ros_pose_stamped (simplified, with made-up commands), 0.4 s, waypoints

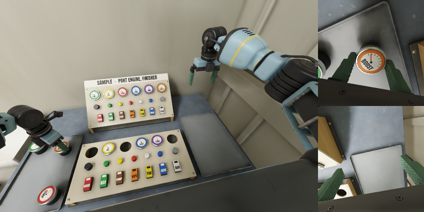R 605 -342 1090, 1 0 -100, -1 -100 0, 110. L 473 378 911, -1 -1 -100, -59 -80 1, 57. Base. Head -11 44. Camera 117 -16 1430, 71 -14 -69, -20 -98 0
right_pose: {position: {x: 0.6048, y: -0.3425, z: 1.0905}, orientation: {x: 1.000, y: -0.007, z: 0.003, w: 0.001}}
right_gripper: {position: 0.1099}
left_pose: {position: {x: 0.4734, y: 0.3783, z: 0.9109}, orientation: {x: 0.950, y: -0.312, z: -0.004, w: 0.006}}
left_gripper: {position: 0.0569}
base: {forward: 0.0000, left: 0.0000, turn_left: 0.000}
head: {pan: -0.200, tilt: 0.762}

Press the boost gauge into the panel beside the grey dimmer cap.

right_pose: {position: {x: 0.6048, y: -0.3424, z: 1.0904}, orientation: {x: 1.000, y: -0.007, z: 0.003, w: 0.001}}
left_pose: {position: {x: 0.4738, y: 0.3783, z: 0.9282}, orientation: {x: 0.951, y: -0.310, z: -0.004, w: 0.006}}
left_gripper: {position: 0.0423}
head: {pan: -0.200, tilt: 0.761}
